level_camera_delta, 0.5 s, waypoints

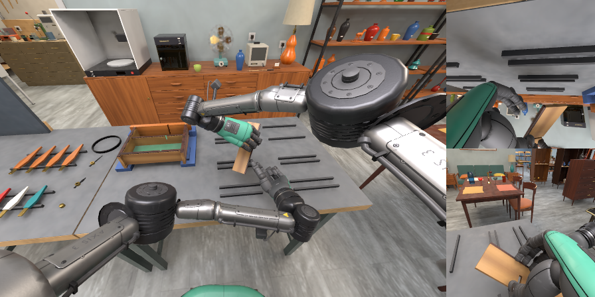R 89 338 426, 39 79 46, 85 -12 -51, 33, tips 14 23 124, 21 70 125, 4 73 126, -12 66 122, -28 68 109. L 110 398 346, -50 -24 83, -38 -80 -46, 40, tips 15 -19 124, 23 -74 125, 6 -74 125, -10 -40 66, -21 -39 59. Base. Head 1 38. Camera 512, 0 68 74, 100 0 0

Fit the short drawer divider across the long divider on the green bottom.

R500500500500499500486t503520494i500489498m500493498r500501500l500500500 L481489528500494501486t500493500i500508500m500508500r500500501l500500500 B500500500
